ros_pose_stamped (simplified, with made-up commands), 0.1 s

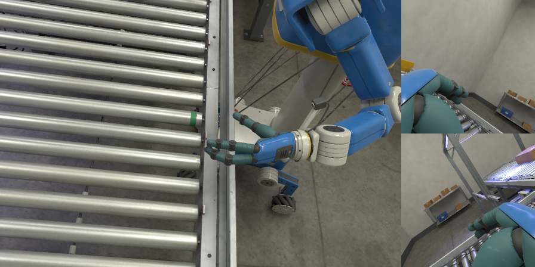R 494 21 397, 44 86 -24, 89 -45 2, 96, tips 15 -12 123, 21 106 124, 4 106 125. L 226 548 339, 92 -31 -23, -36 -90 -25, 96, tips 15 12 123, 21 -106 124, 4 -106 125. Camera 295 949 942, -3 -53 -85, -97 -20 16
right_pose: {position: {x: 0.4938, y: 0.0208, z: 0.3968}, orientation: {x: -0.668, y: -0.417, z: -0.529, w: 0.317}}
right_gripper: {position: 0.0960}
right_thumb: {thumb_x: 0.0150, thumb_y: -0.0120, thumb_z: 0.1231}
right_index: {index_x: 0.0212, index_y: 0.1056, index_z: 0.1243}
right_middle: {middle_x: 0.0040, middle_y: 0.1063, middle_z: 0.1253}
left_pose: {position: {x: 0.2264, y: 0.5483, z: 0.3392}, orientation: {x: 0.750, y: -0.226, z: 0.621, w: 0.020}}
left_gripper: {position: 0.0960}
left_thumb: {thumb_x: 0.0152, thumb_y: 0.0119, thumb_z: 0.1231}
left_index: {index_x: 0.0212, index_y: -0.1056, index_z: 0.1243}
left_middle: {middle_x: 0.0041, middle_y: -0.1061, middle_z: 0.1253}

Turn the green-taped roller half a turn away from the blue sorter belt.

right_pose: {position: {x: 0.4938, y: 0.0214, z: 0.4176}, orientation: {x: -0.667, y: -0.417, z: -0.529, w: 0.317}}
left_pose: {position: {x: 0.2268, y: 0.5480, z: 0.3597}, orientation: {x: 0.749, y: -0.227, z: 0.622, w: 0.019}}
